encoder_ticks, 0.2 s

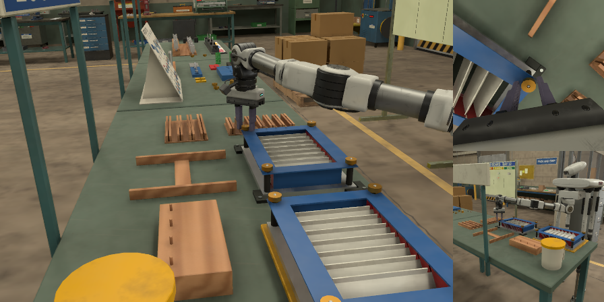R joints 31 98 91 40 84 95 -119, 683 -538 83, 0 0 -100, 74 -67 0, 35. Torso joints 676. Base. Camera 897 719 488, -11 -93 -36, -99 13 -3
2397,3163,3087,2498,3005,3130,699,35,676,0,0,2048

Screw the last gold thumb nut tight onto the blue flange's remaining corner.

2399,3165,3095,2495,2998,3128,359,0,676,0,0,2048
